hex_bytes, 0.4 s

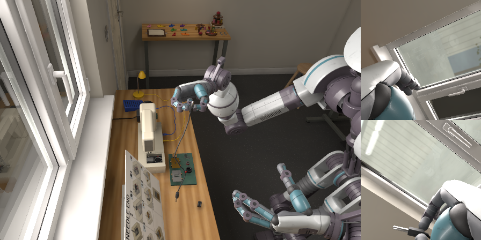R 55 502 635, 1 5 -100, -100 3 -1, 2, tips 25 41 133, 27 69 136, 9 56 79. L 237 544 399, -48 -6 88, 85 -28 44, 119, tips 21 14 152, 30 -130 154, 6 -130 154. Base. Camera 1136, 3 65 76, 100 -5 0

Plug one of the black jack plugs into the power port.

800800800800800800FFF800800800800800800800800800800800800800800800000800800800800800800800800800800800800
